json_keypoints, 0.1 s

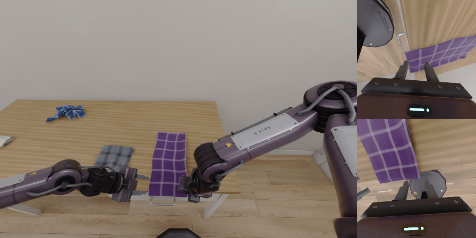R 309 -40 888, 14 15 -98, -14 -98 -17, 42. L 334 144 886, 21 -54 -81, 93 -13 33, 43. Base. Head 0 45. Camera 136 2 1477, 70 0 -71, 0 -100 0
{"right": {"points": [292.3, -58.8, 1005.2, 313.1, -10.0, 893.2, 304.5, -70.6, 882.4]}, "left": {"points": [308.4, 209.3, 983.4, 363.1, 139.9, 896.3, 304.2, 148.1, 875.5]}, "base": [0.0, 0.0, 0.000], "head": [-0.002, 0.786]}

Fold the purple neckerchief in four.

{"right": {"points": [280.9, -72.8, 1001.0, 309.2, -13.5, 895.9, 296.9, -71.7, 878.1]}, "left": {"points": [292.2, 213.8, 975.5, 354.4, 140.2, 896.5, 295.1, 151.9, 867.4]}, "base": [-0.1, 0.0, 0.000], "head": [-0.001, 0.786]}
